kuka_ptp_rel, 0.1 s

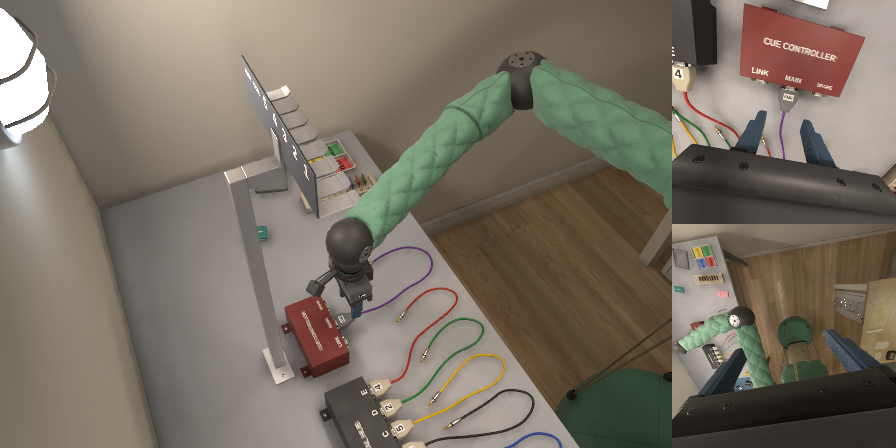R joints 147 20 -109 87 -39 97 -119, 642 27 818, 0 0 -100, 0 -100 0, 110. L joints 82 -5 104 110 103 79 158, 509 708 111, 0 0 -100, 100 -9 0, 47. Torso joints 706. Camera -52 1026 1150, 57 -29 -77, -49 -87 -3

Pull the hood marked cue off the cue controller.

R: PTP_REL {A1 -0.03, A2 -0.05, A3 0.00, A4 -0.03, A5 -0.01, A6 -0.01, A7 0.01}
L: PTP_REL {A1 -1.00, A2 0.69, A3 0.88, A4 -1.43, A5 0.96, A6 -0.75, A7 0.35}
